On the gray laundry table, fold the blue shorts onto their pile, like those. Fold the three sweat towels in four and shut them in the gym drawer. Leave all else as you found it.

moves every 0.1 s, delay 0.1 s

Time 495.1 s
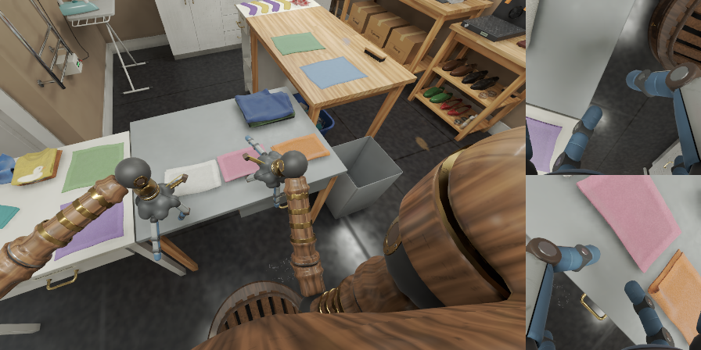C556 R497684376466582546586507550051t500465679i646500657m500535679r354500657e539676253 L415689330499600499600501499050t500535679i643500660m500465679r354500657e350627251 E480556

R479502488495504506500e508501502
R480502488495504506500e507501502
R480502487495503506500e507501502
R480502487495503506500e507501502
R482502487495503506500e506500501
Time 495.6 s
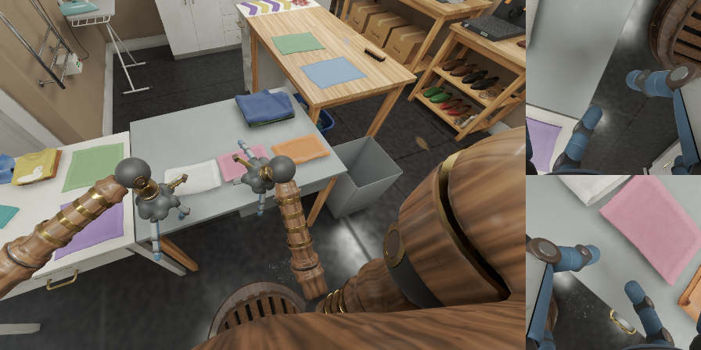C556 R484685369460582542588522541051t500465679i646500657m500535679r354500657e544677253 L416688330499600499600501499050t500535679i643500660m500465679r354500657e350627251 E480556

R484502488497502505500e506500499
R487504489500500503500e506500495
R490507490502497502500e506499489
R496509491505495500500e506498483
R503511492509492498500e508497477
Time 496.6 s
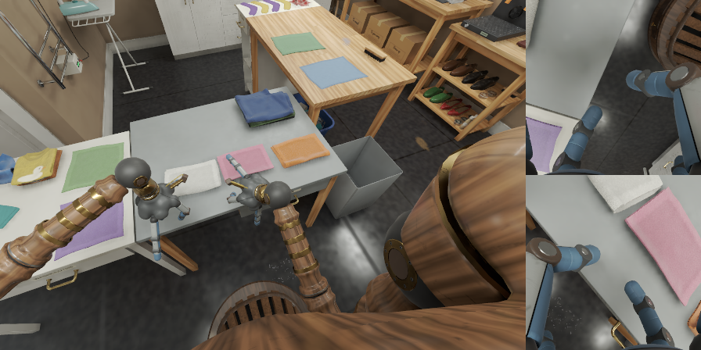C556 R481695360456574550579507560051t500465679i646500657m500535679r354500657e554673232 L416688330499600499600501499050t500535679i643500660m500465679r354500657e350627251 E480556

R521512494513491490500e516492477
R522511494513491489500e516492479
R523510495512491489500e517491480
R524509495512492489500e517491482
R525508495512492489500
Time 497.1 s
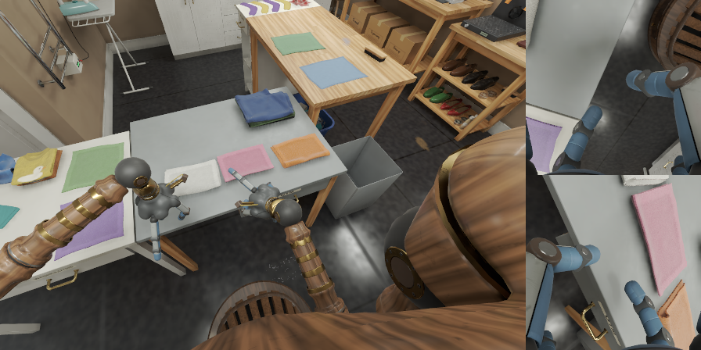C556 R492701358460570559567479571051t500465679i646500657m500535679r354500657e561669222 L415689330499600499600501499050t500535679i643500660m500465679r354500657e350627251 E480556

R525506495511492488500
R524505495511492488500
R524504495511492488500
R524503496510493488500
R523502497510493489500
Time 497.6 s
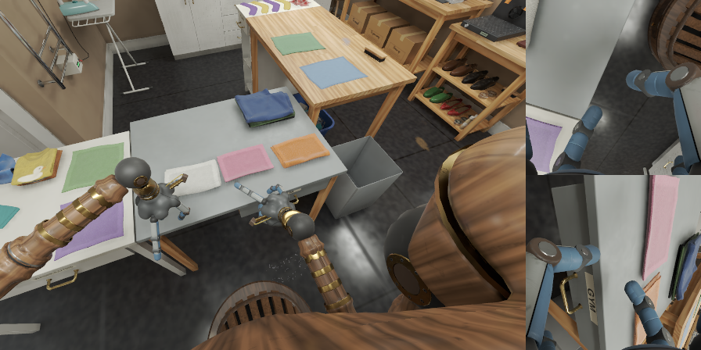C556 R505704356465565567547450573051t500465679i646500657m500535679r354500657e571663213 L415688330499600499600501499050t500535679i643500660m500465679r354500657e350627252 E480556

R522501497509493489500
R522500497509493489500
R521498498509493489500
R520498498508494490500e513491492
R519498498508494490500e511491493
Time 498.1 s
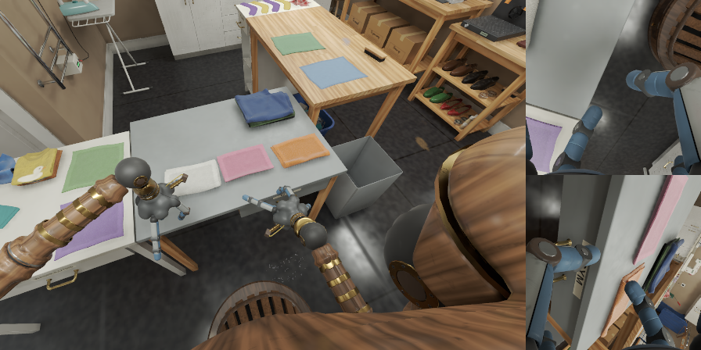C556 R517704355468559574521428566051t500465679i646500657m500535679r354500657e583657207 L415688330499600499600501499050t500535679i643500660m500465679r354500657e350627252 E480556

R518498498507495490500e512492494
R515497498507495491500e512493496
R514496499507495492500e511493496
R514496499506495493500e510494497
R513497499505496493500
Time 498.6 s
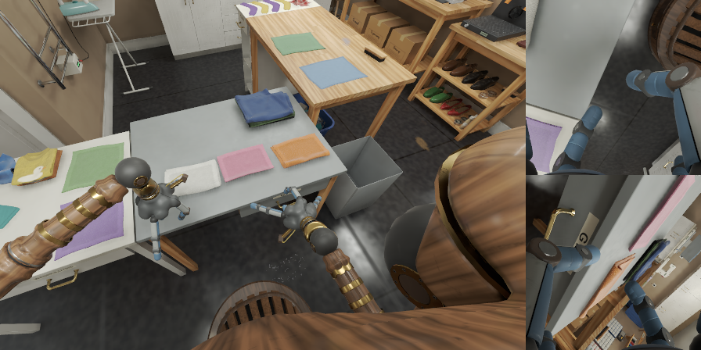C556 R525703355470555578503419558051t500465679i646500657m500535679r354500657e589653205 L415689330499600499600501499050t500535679i643500660m500465679r354500657e350627252 E480556

R511497500505496494500
R510497500504497495500
R509497499504497495500
R507497499504498496500
R506497499503498497500
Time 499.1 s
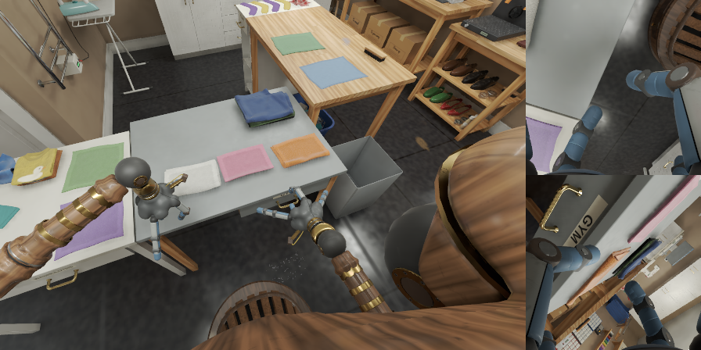C556 R531701354471551581488414550051t500465679i646500657m500535679r354500657e595650204 L415688330499600499600501499050t500535679i643500660m500465679r354500657e349627252 E480556

R505498499502498497500e501498499
R504498500e499499499
R502499500501500499500
R501499499
hold
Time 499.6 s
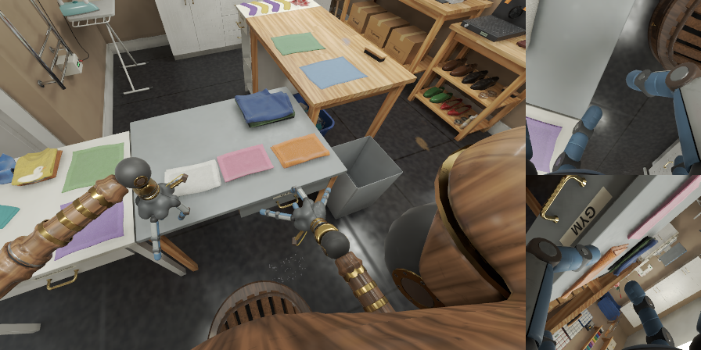C556 R533700355471550581484414547051t500465679i646500657m500535679r354500657e596649203 L415689330499600499600501499050t500535679i643500660m500465679r354500657e349627252 E480556

hold
hold
R503506499
R505513499
R506518499
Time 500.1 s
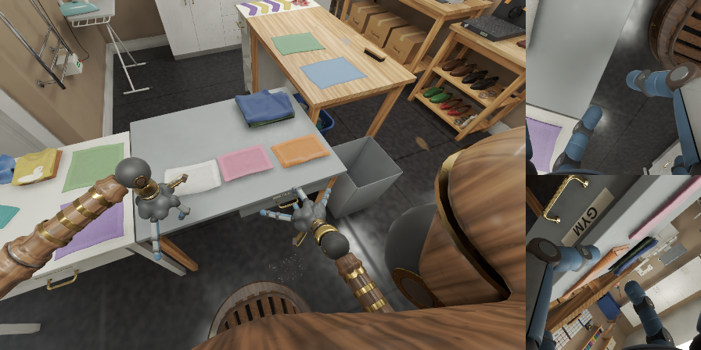C556 R534702355471550582484413547051t500465679i646500657m500535679r354500657e596649203 L415689330499600499600501499050t500535679i643500660m500465679r354500657e350627252 E480556

R506520499
R506522499
R506524500
R505526501
R505527500
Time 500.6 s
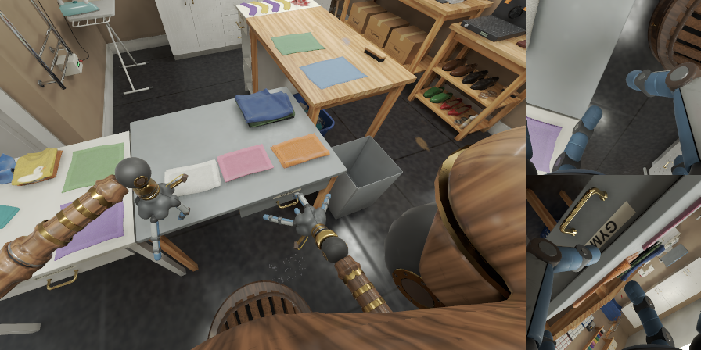C556 R537716355471550582484413547051t500465679i646500657m500535679r354500657e595651205 L415689330499600499600501499050t500535679i643500660m500465679r354500657e350627252 E480556

R504527500500499499500
R503527500
R501526501500500500500
R500525503
R499523505
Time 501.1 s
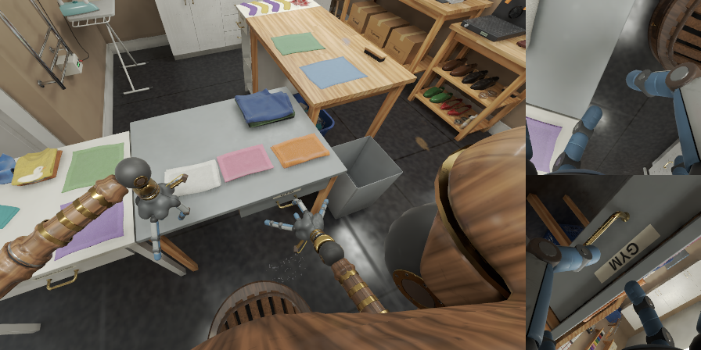C556 R538731356470550582483413547051t500465679i646500657m500535679r354500657e593654209 L415689330499600499600501499050t500535679i643500660m500465679r354500657e349627252 E480556

R498520505
R498517505
R499514504
R500508503
hold
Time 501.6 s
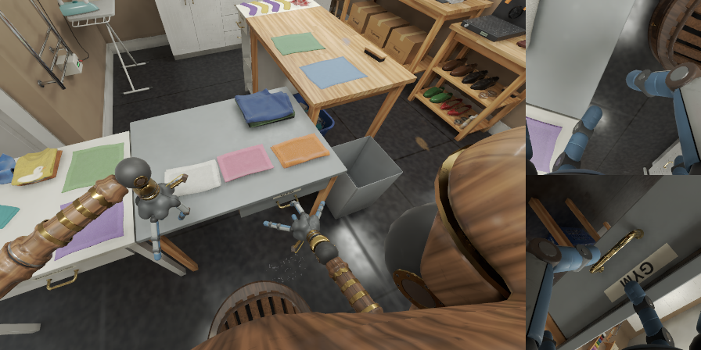C556 R537739359470550582483413547051t500465679i646500657m500535679r354500657e591658213 L415689330499600499600501499050t500535679i643500660m500465679r354500657e350627252 E480556

hold
hold
R499502502501500500500t500506499m500495500
R498504505502500501500
R497506507503500501500t500505500m500495500
R497507508503500501500t500504500m500495500
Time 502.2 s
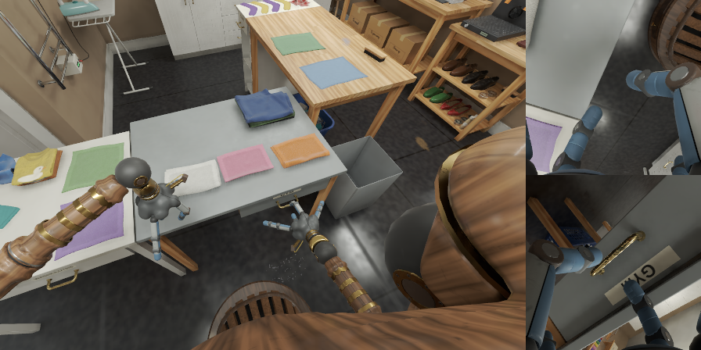C556 R536741360470549582483413546043t500469679i646500657m500532679r354500657e590659215 L415689330499600499600501499050t500535679i643500660m500465679r354500657e350627252 E480556

R497508509503500501500t500504500m500495500
R496508511503500502500t500507497i497500502m500489495r502500501
R496507512503501501500t500501500i500501500m500498500r501500500
R496507511502501501500t500506497i498500502m500491496r502500501
R496506510t500498502i502500499m500503503r498500499
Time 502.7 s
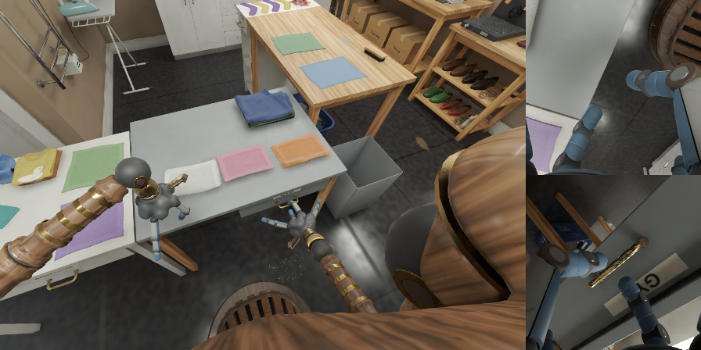C556 R534745367470543585486410540028t500476678i645500658m500523677r356500659e584664221 L415689330499600499600501499050t500535679i643500660m500465679r354500657e349627251 E480556

R496505510m500503502
R497504509
R498503507
R499502504
hold
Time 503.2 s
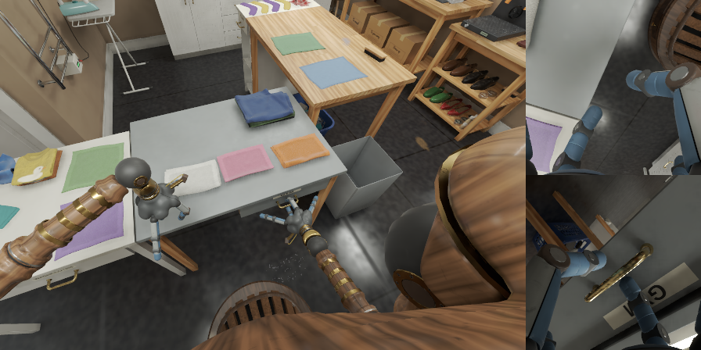C556 R532748371470542585486409540031t500474679i645500659m500525679r354500658e583666225 L415689330499600499600501499050t500535679i643500660m500465679r354500657e350627251 E480556

hold
Rt500503500m500497500
R500499499t500506500m500495500
Rm500495500
Rt500506500m500494500
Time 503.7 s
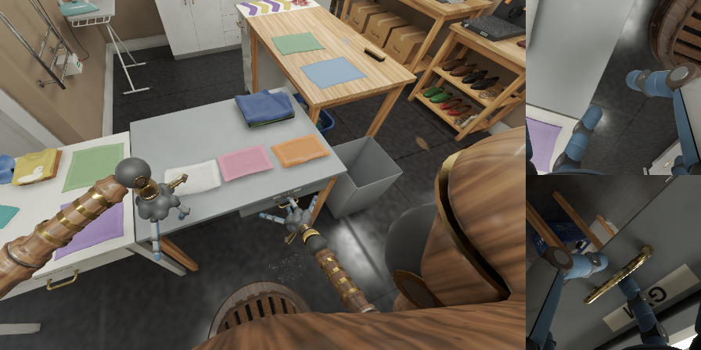C556 R532748372470542585486409540024t500479679i645500659m500522679r354500658e583666226 L415689330499600499600501499050t500535679i643500660m500465679r354500657e350627251 E480556

Rt500506500m500494500
Rt500506500m500494500
Rt500506500m500494500
Rt500506500m500494500
Rt500506499m500494499
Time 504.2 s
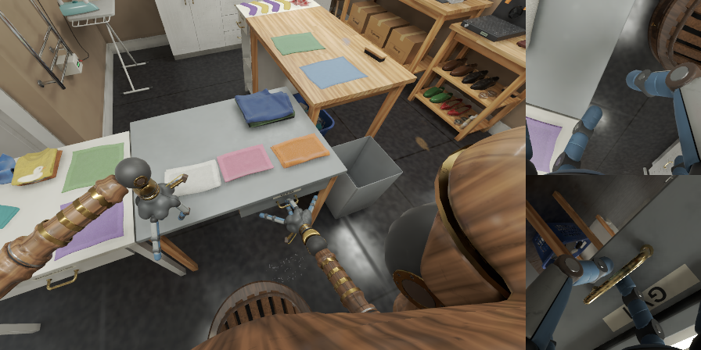C556 R532748372470542585486409540007t500488679i645500659m500514680r354500658e583666226 L415689330499600499600501499050t500535679i643500660m500465679r354500657e350627251 E480556

Rt500506499m500493499
Rt500504498i501500499m500494497
Rt500513492i499500501m500481488r503500502
Rt500508495i490500508m500488492r508500507
Rt500503499i490500508m500496498
Rt500502499m500497498r508500506
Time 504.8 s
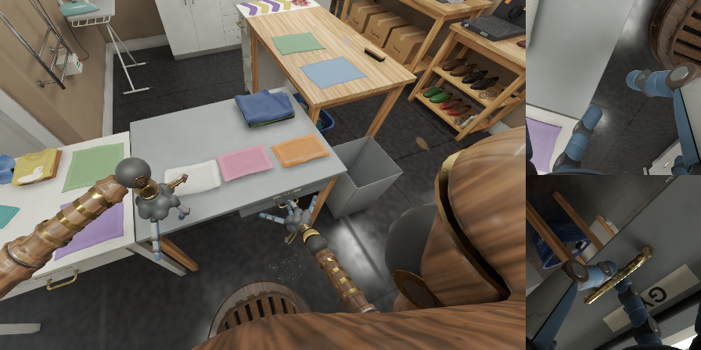C556 R532748372470542585486409540000t500493678i642500661m500508678r357500660e583666226 L415689330499600499600501499050t500535679i643500660m500465679r354500657e350627251 E480556

Rm500497498r505500504
Ri499500500
Rr502500501
Rt500502498i499500500r499500499
Ri498500501r499500499
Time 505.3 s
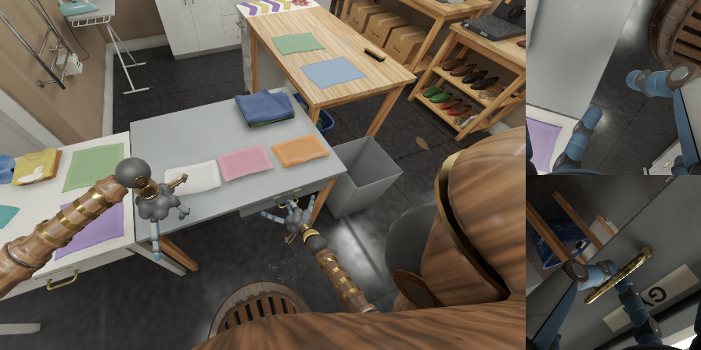C556 R532748372470542585486409540000t500492679i633500667m500509678r365500667e583666226 L415689330499600499600501499050t500535679i643500660m500465679r354500657e350627251 E480556

Rr502500501
Rr503500502
Rr503500502
Rr502500501
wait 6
R501499498
R502499497
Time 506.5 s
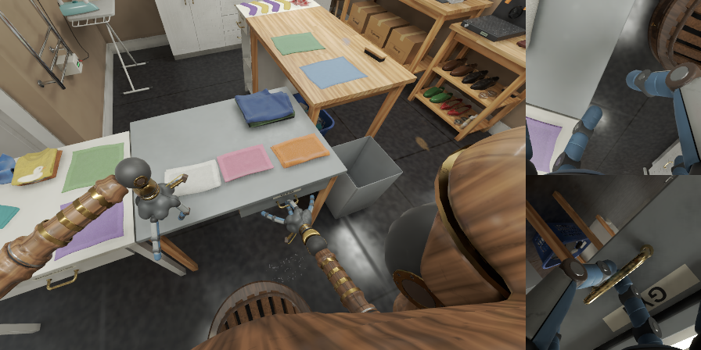C556 R532748371470542585486409540000t500492678i632500668m500508678r369500669e583666226 L415689330499600499600501499050t500535679i643500660m500465679r354500657e350627251 E480556

R502500496
R502500495t500508496i501500500m500489494r499500499
R503499493t500519487i500500501m500473480r500500501
R503499492t500529478i495500503m500458463r504500503
R504499489t500530477m500456460r508500505
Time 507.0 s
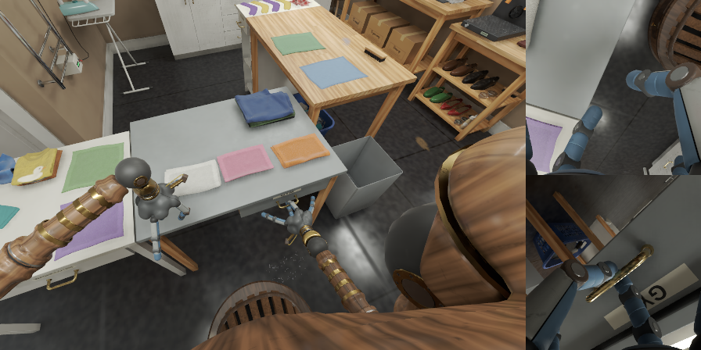C556 R532748370470542585486409540000t500494677i633500668m500508678r367500668e583666224 L415689330499600499600501499050t500535679i643500660m500465679r354500657e350627251 E480556

R506498485t500528479i495500503m500458462r505500503
R507497482i493500504m500461465r506500503
R507498481t500528478i492500504r506500503
R508499480r506500503
R509499478i495500502r506500503
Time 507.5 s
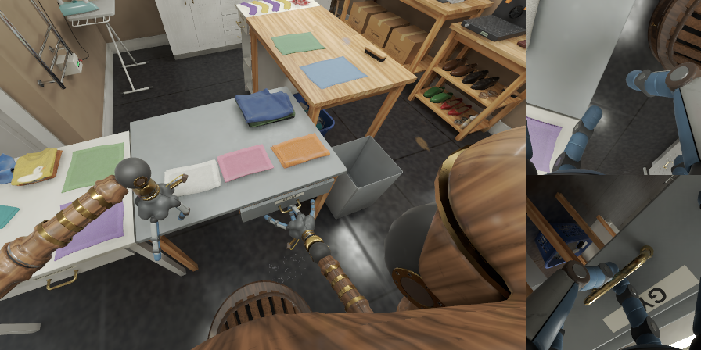C556 R535748363470542585486409540000t500496677i620500675m499504676r379500675e584663219 L415688330499600499600501499050t500535679i643500660m500465679r354500657e350627251 E480556

R510498475i496500502r505500502
R511497473
R511498472r502500501
R511498471
R512498470i499500500
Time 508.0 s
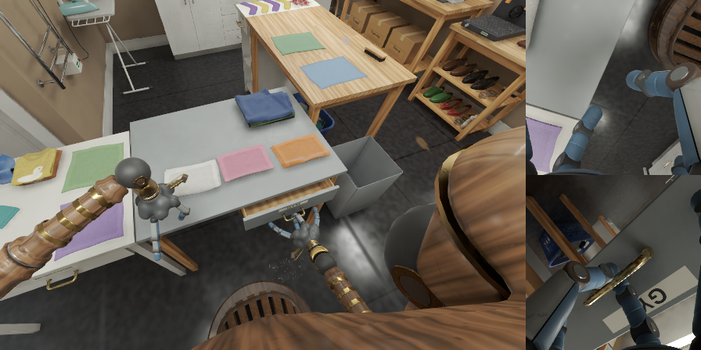C556 R538748353470542585486409540000t500496677i616500677m498504676r384500677e586659212 L415688330499600499600501499050t500535679i643500660m500465679r354500657e350627251 E480556

R512498470r501500500
R512498471
R512498471
R511498471
R512498470
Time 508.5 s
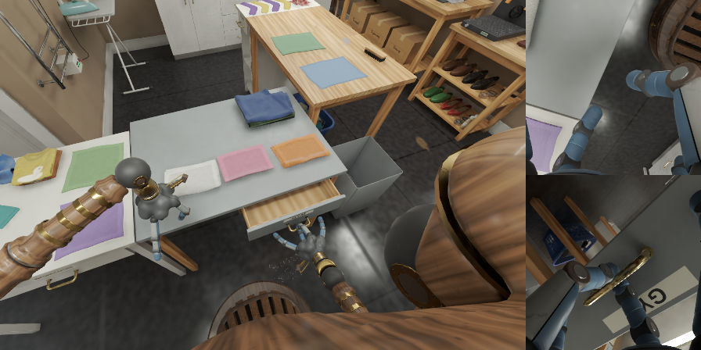C556 R543748340470542585486409540000t500496677i615500677m497504676r385500677e588653204 L415689330499600499600501499050t500535679i643500660m500465679r354500657e350627251 E480556

R511498471
R511498472500500500500
R511498474
R510498475
R509498477
